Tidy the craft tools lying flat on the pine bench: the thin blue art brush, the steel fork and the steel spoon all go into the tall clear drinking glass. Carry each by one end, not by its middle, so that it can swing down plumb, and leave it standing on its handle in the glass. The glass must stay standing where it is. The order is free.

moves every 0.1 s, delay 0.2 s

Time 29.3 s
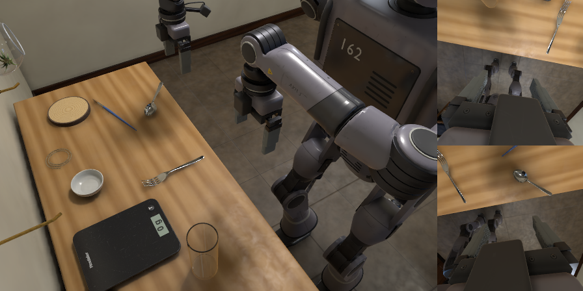C548 R470645460500600499449501586094e516564509 L518635379499600499449500586094e566593326

hold
R500500501
R498499504
R496498509500500501500
R494497514500501502500
R492497520499501502500
R491498525499501502500
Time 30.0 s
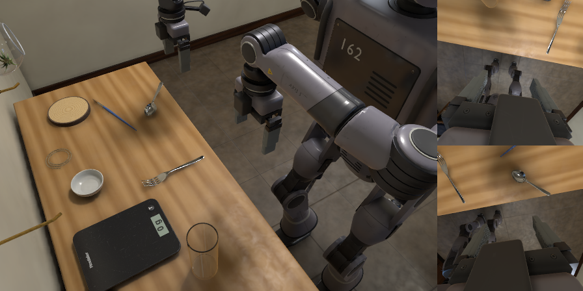C548 R469645462500600499449501586094e516565511 L518635379499600499449500586094e566593326

R491499529499501503500e511507517
R492500532499501503500e513509519
R493503534499501502500e512515521
R494507534499500501500e511520521
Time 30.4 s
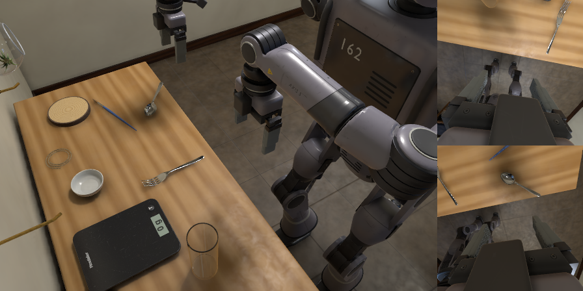C548 R465644473496600497451501587094e520568518 L518635379499600499449500586094e566593326

R496512533499499500500e511523521
R498516530498497500500e509527519
R500521524498495499500e508530517
R500525518498494499500e504533513
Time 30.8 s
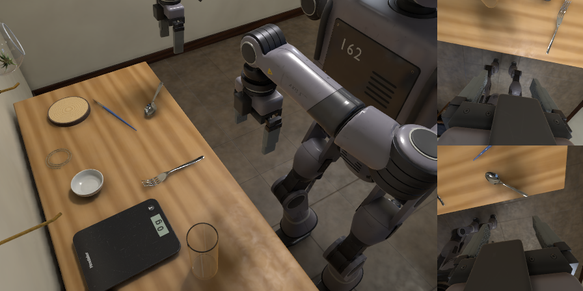C548 R463647487494600495450502587094e525577528 L518635379499600499449500586094e566593326

R501528511498492498500e500536509
R501530502498490498500e497537505
R500530494498488498500e492535500
R498529487498486498500
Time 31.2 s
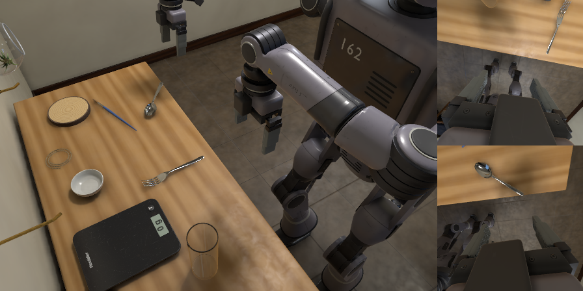C548 R463658495497599490442506581094e528591534 L518635379499600499449500586094e566593326

R497527481499485498500
R496523477500484499500e484528488
R494519473501482500500e482521484
R492514470501482501500e481517482
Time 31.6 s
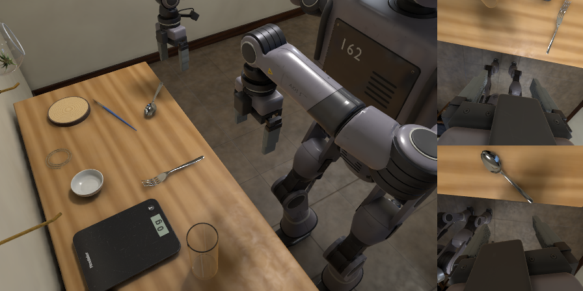C548 R462671489502599487426511567094e523607532 L518635379499600499449500586094e566593326

R492511470502482501500e482515481
R491506473503483502500e483511481
R491503474503484502500e483505481
R492500476503486502500e485504482
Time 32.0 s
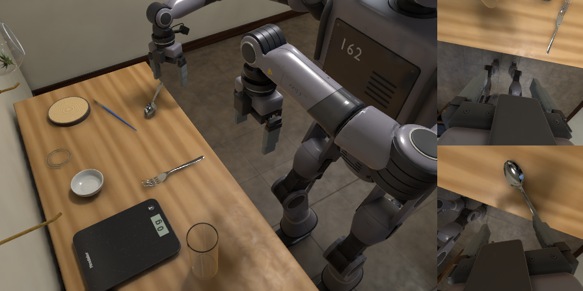C548 R459677477505599490411509544094e515615524 L518635379499600499449500586094e566593326

R492498479503487503500e487502484
R493498483503489503500e489500486
R494497486503492502500e491499488
R496498490502494502500e493499491
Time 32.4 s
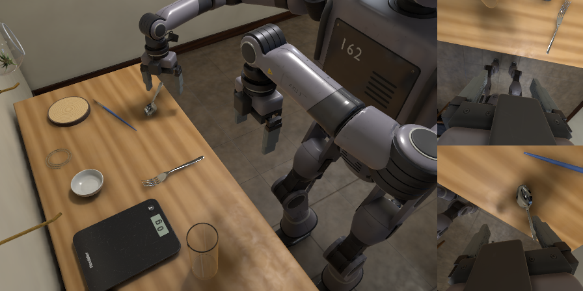C548 R455677466503600496403504523094e508617516 L518635379499600499449500586094e566593326

R497498494501496501500
hold
hold
R499501500500500501462
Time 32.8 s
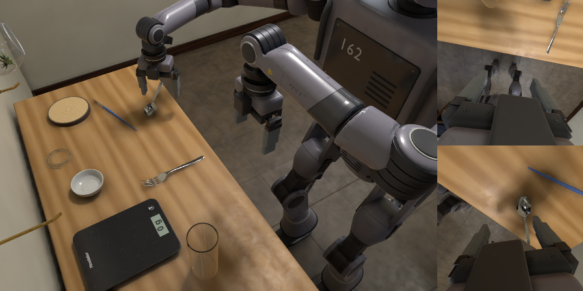C548 R453676461500600500401500513094e505617512 L518635379499600499449500586094e566593326

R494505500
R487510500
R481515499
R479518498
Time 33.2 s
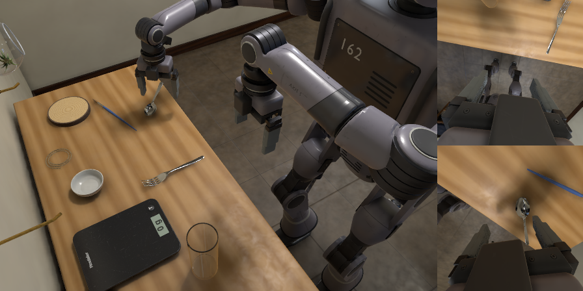C548 R452677461499600500401500512094e505617511 L518635379499600499449500586094e566593326

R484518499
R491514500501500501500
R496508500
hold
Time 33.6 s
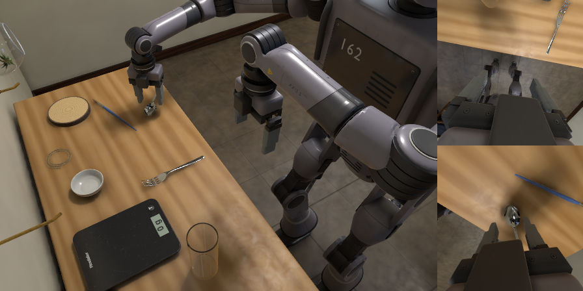C548 R444684460500600500401500512056e502621504 L518635379499600499449500586094e566593326

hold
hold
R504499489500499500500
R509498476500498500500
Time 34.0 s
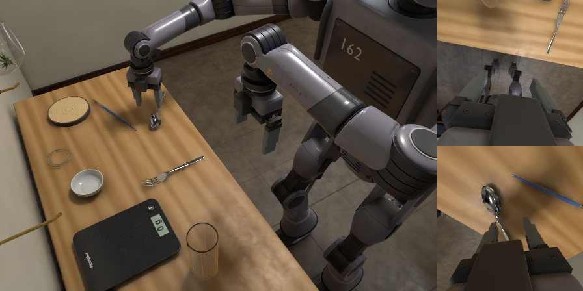C548 R443686460499600500401499512056e502622503 L518635379499600499449500586094e566593326

R513499467499495500500
R514502466499494499500
R510510474500495499500
R505518486
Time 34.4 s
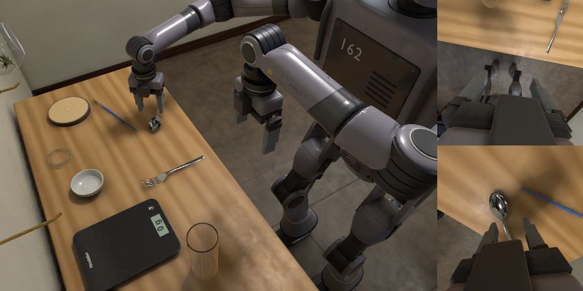C548 R446686451499600500400499508056e501623501 L518635379499600499449500586094e566593326

R502517495
R501512498
hold
hold
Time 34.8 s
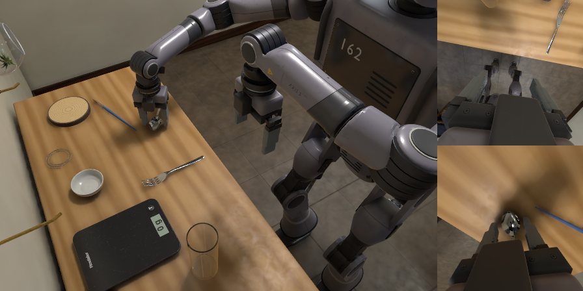C548 R449692444500600500400500504056e500626496 L518635379499600499449500586094e566593326

hold
hold
R500499495500501500500
R500499491500503500500e497497494
R500499493
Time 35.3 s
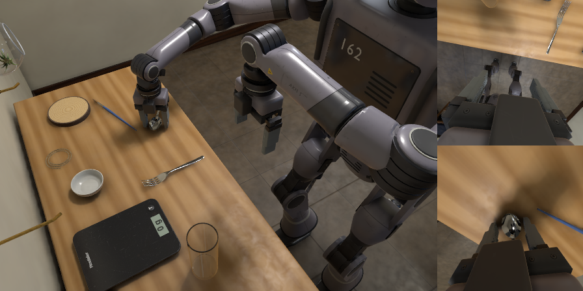C548 R450693444500600500400500504056e500627496 L518635379499600499449500586094e566593326

hold
hold
R500500500500500500460 L509500492
R500498499500500500460 L518500482
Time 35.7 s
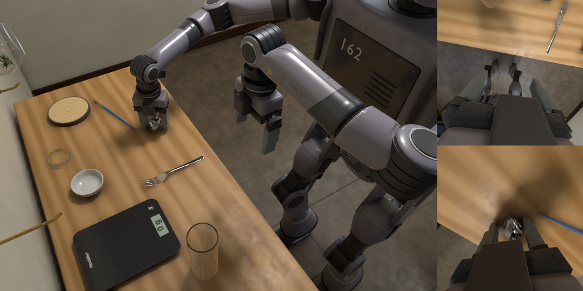C548 R450693441500600500400500507056e499626494 L518635379499600499449500586094e566593326

R501487497500500500460 L524500475
R503474494 L528500472
R507463487500500500460 L530500470
R511457478499500500480 L530500470
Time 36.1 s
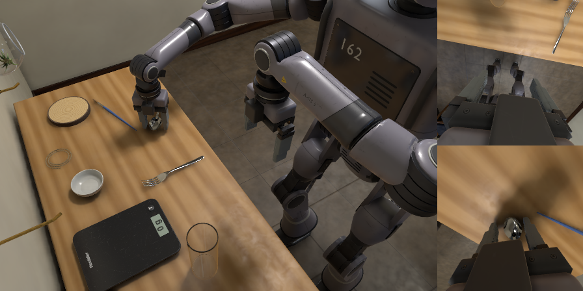C548 R450690441500600500400500506051e499625494 L524635373499600499449500586094e571594318

R513456472495501501500 L529500470
R514458467490503502500 L529500470
R514460464486504504500 L529500471e534501476
R514461461484504505500 L529500471e536501478
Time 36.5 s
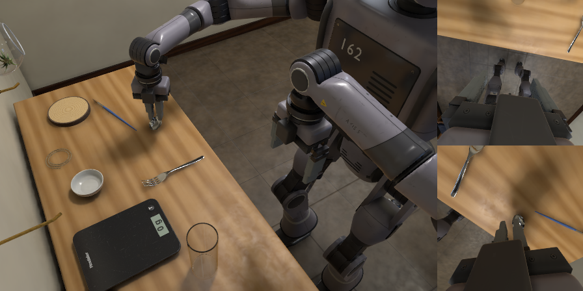C548 R454672432499600496400499507008e497620494 L538635359499600500449500586094e584596305

R514462459483505504500 L529500470e538503480
R515464458483505504500 L528500471e538503483
R515465456483505505500 L524500476
R515467455483504505500 L518500482
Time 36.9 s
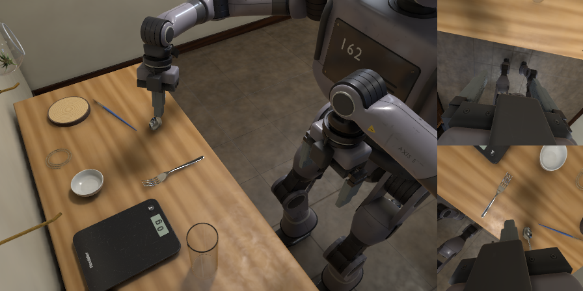C548 R461655416491596474401495515000e497618494 L551635346499600500449500586094e600597295

R514469454483504505500e496498488 L509500491
R514470453482505505500
R515471453482505505500 L500500500
R515472452483504505500
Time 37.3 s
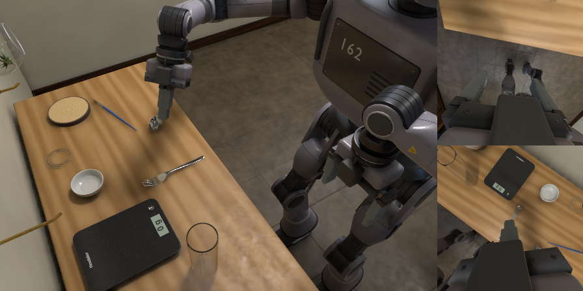C548 R468640396482585451403493523000e495617489 L559635338499600500449500586094e611598291

R515473451483504505500
R515474451483505505500
R515477450483505505500 L500500500
R515478450482504505500
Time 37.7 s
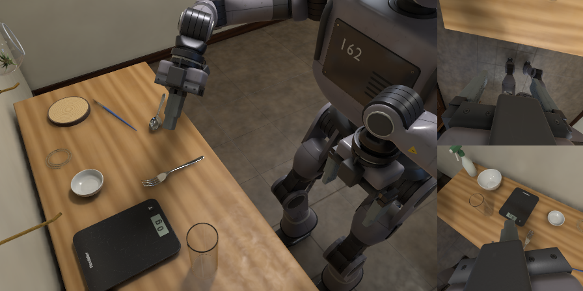C548 R475627375472568433406493532000e494619479 L559635338499600499449500586094e611598291

R515480450482504505500
R515482450483505505500e508510460
R515484449483505505500e511510458
R513486451484505505500
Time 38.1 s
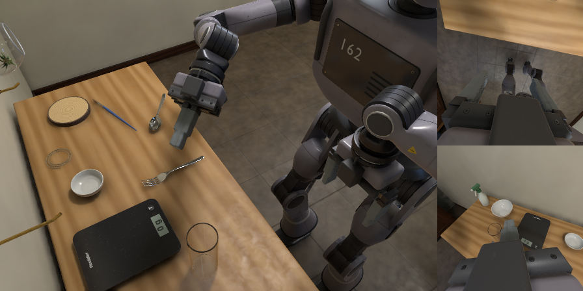C548 R481617352463546419409496540000e495623463 L559635338499600499449500586094e611598291

R509492461487504505500
R506497473491503504500
R502500486495501502500
hold
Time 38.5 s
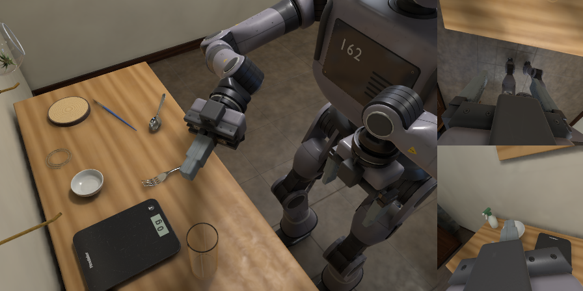C548 R488611332454524414412501547000e501627445 L559635338499600499449500586094e611598291

hold
hold
hold
R497505509503500499540
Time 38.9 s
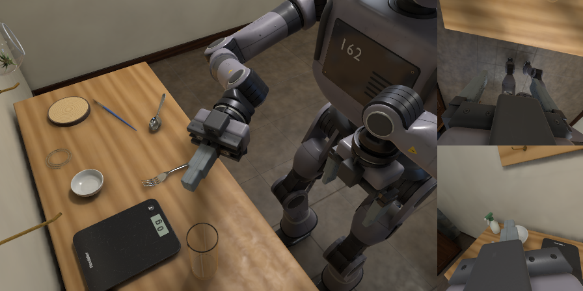C548 R488611328453519414412501548000e503629442 L559635338499600499449500586094e611598291

R493510520507499498540
R490514529511498496540
R488516534515498495540
R487517536517498495538
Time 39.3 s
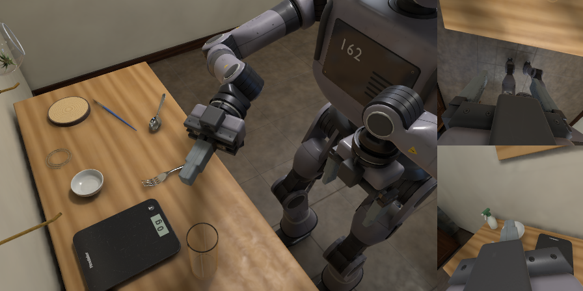C548 R486614334455526415412500547003e501629446 L559635338499600499449500586094e611598291

R487518536517498495500e489483527
R487518537517498495500
R487518537517497494500
R487519537517497494500
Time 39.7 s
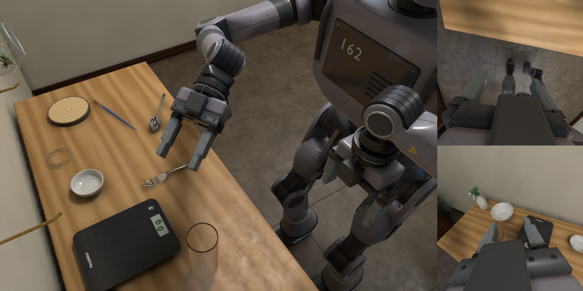C548 R480621350460550423410495544056e496623458 L559635338499600499449500586094e611598291

R486519537517498495500
R487519537517498495500
R487519537517498495500
R487519537517498495500
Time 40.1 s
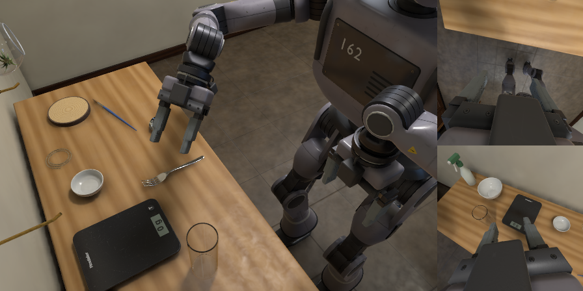C548 R474630366467571437408491538056e493619468 L559635338499600499449500586094e611598291

R487519537517497494500
R488520537517497494500
R488520537517498495500
R488520537517498495500
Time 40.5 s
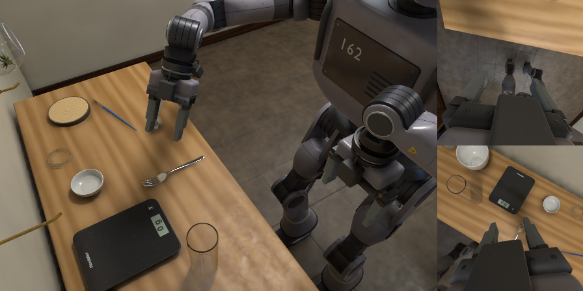C548 R469638383476587456406490531056e493616474 L559635338499600499449500586094e611598291

R487520537517498495500
R488521536517498495500
R488522536517497495500
R489523536517497495500e500496503
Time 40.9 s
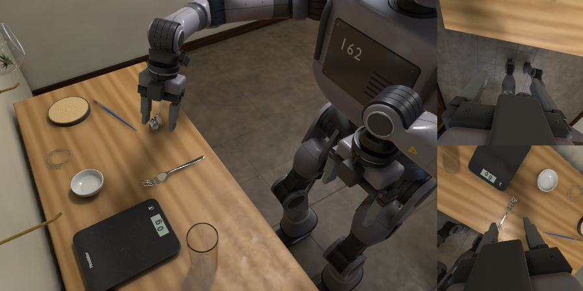C548 R463647399484597480404490525056e493615477 L559635338499600499449500586094e611598291

R489522536517498495500
R489522535517498495500
R490523534517497495500
R490525534517497495500
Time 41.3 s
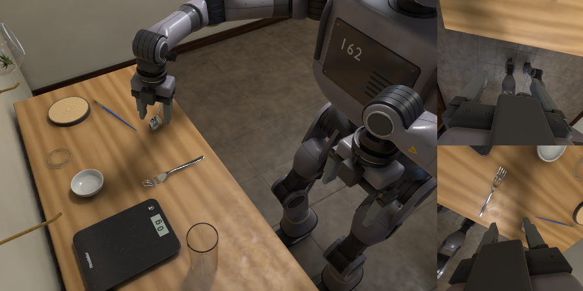C548 R458657415492600505402492519056e493614478 L559635338499600499449500586094e611598291

R490525533517498496500
R491526532517498496500
R492527531517497495500
R493527529516497495500
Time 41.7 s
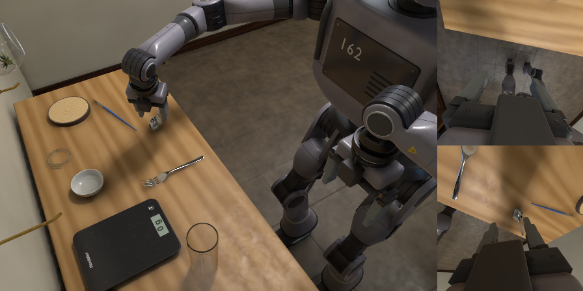C548 R453668430499595530401494514056e493616475 L559635338499600499449500586094e611598291

R494527526515498496500
R496523519513498497500
R498516512509498498500
R499508506505499499500
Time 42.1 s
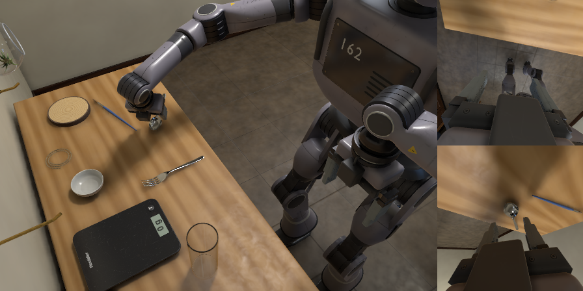C548 R450680442504585552400499509056e494620469 L559635338499600499449500586094e611598291

R500503502
hold
R500500499
R500501499
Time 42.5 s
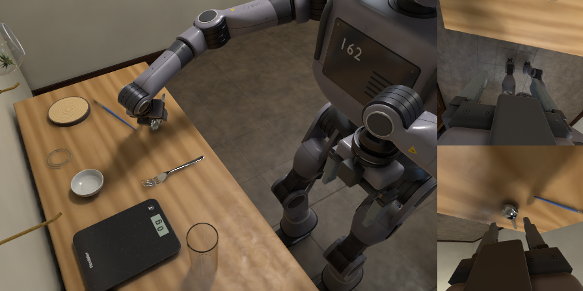C548 R450684444505581558400500508056e495622465 L559635338499600499449500586094e611598291

R500505495499499500500
R500510493499498500500
R500513494
R500514497
R500512499
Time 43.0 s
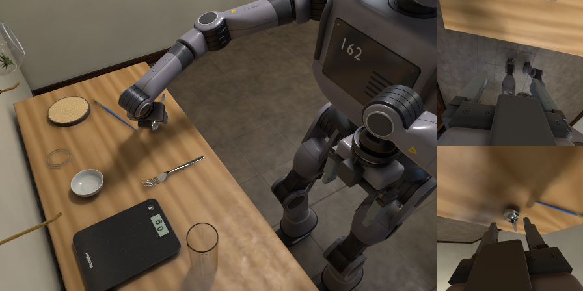C548 R450686442504582557400500507056e495624464 L559635338499600499449500586094e611598291

R500508500
R500504500
hold
hold
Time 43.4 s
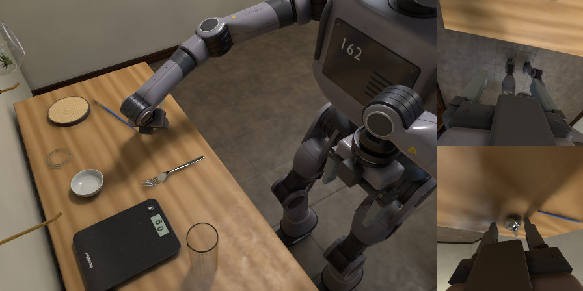C548 R450691441504582557400500506056e496626461 L559635338499600499449500586094e611598291

R500500500500500500460
R500500500500500500460
R500500500500500500460
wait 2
R500500500500500500465
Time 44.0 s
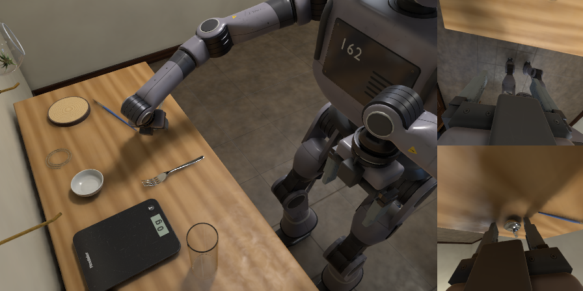C548 R450691442504582557400500506048e496626461 L559635338499600499449500586094e611598291

hold
hold
hold
hold
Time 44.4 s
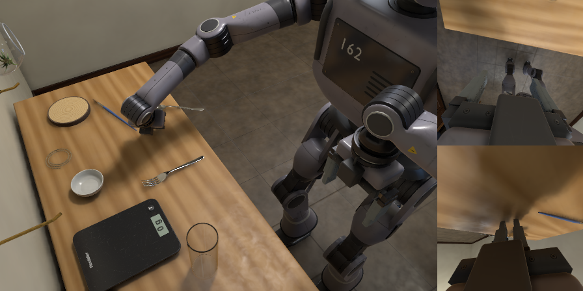C548 R450691442504582557400500506016e496626461 L559635338499600499449500586094e611598291

R500498499
R501488497
R503475493
R507464486e494481503
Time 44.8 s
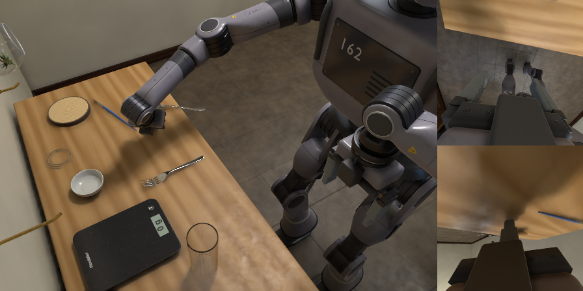C548 R450690441504582557400500506000e496626461 L559635338499600499449500586094e611598291

R510458478499500500500
R512457472496501501500e496478498
R514459468492503502500e496473499
R514461465488504503500e496467500
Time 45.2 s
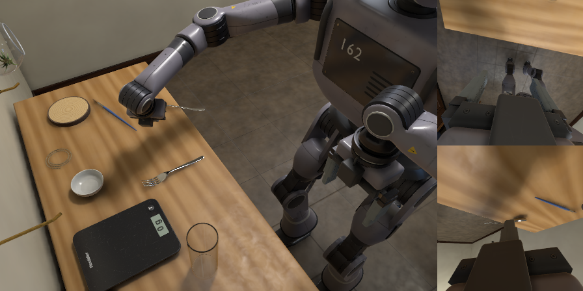C548 R454674434503583556400500506000e494619462 L559635338499600499449500586094e611598291

R514463462485505504500e497465501
R515465460483506504500e499471501
R515466459483506504500e500480499
R515467457483505504500e501484496
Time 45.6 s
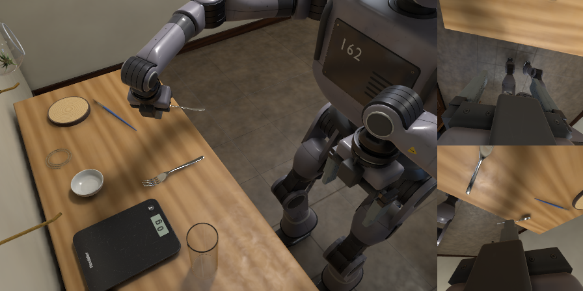C548 R460657418501592539401495512000e492605462 L559635338499600499449500586094e611598291

R515469455483505504500
R515470454483505504500
R515470454483505505500
R515472453483505505500
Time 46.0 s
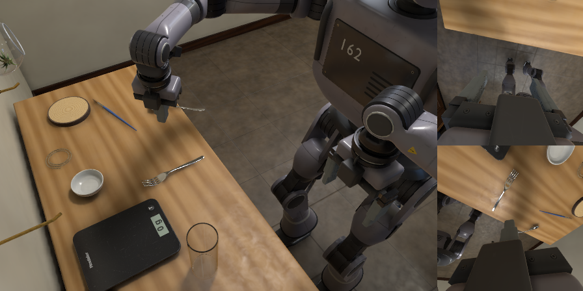C548 R467642399497599514403494522000e493598461 L559635338499600499449500586094e611598291

R515473452483505505500
R515474451483505505500e505491487
R515475451482505505500
R515476450483505504500
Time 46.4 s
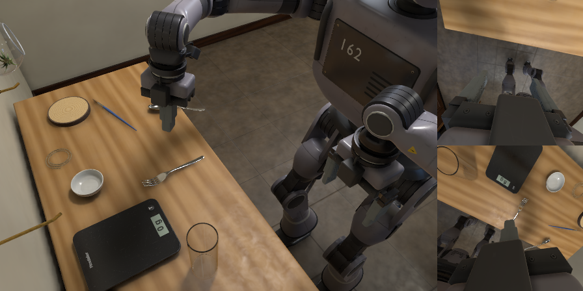C548 R474630378489599489405493531000e494594455 L559635338499600499449500586094e611598291

R514477449483505504500
R514479449483505505500
R514480449483505505500
R514482449483505505500
